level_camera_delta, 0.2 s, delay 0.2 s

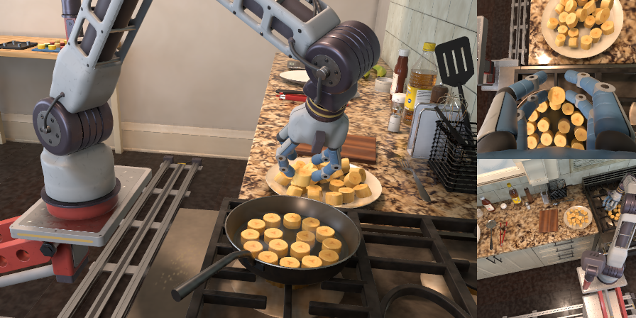R 129 322 726, -5 86 52, 99 11 -9, 26, tips 18 -21 146, 18 21 147, -18 21 147, -18 -21 147. Base. Camera 1398, 1 40 92, 100 -3 0

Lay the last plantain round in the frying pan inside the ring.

R475524441499495501501i500500500m500495499r500506499 B500500500
